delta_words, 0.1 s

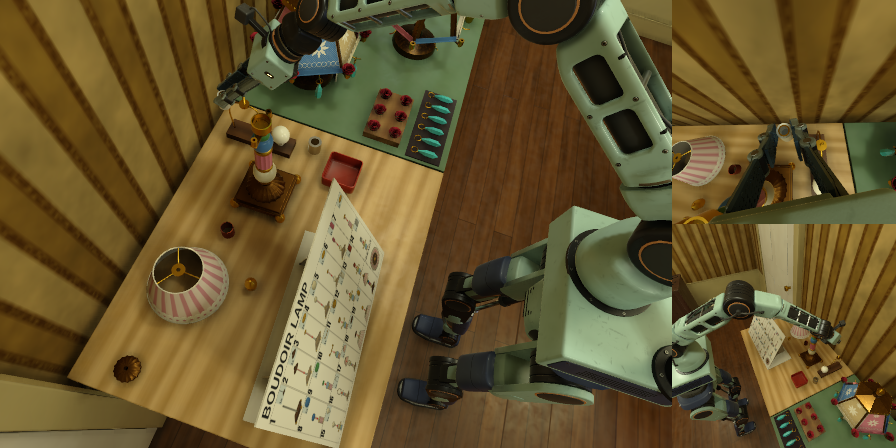R -148 700 609, -64 76 5, 8 1 100, 24. Base. Camera 929, 10 90 42, 99 -11 0

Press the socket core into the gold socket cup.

R right 16 up 49 near 18 cw 2 close 8
